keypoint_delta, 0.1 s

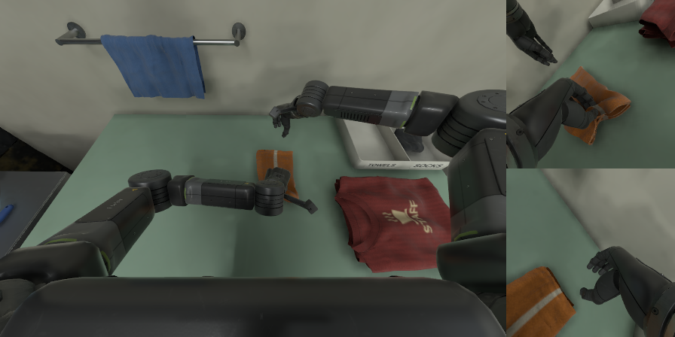R 107 468 491, 1 100 0, -37 0 93, 43, tips 14 18 124, 21 76 126, 4 76 126, -13 77 122, -28 78 110. L 97 551 276, 5 99 11, -35 12 -93, 4, tips 18 -40 123, 20 -58 125, 4 -58 125, -13 -55 123, -28 -55 109. Base. Head 0 54. Camera 575, 0 84 55, 100 0 0

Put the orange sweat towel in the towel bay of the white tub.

R500500500502500497498500505t500500500i500499500m500499500r500500500l500500500 L495497491511497526507495517t501476489i500515494m500506497r500501500l500500500 B500500500 E500500
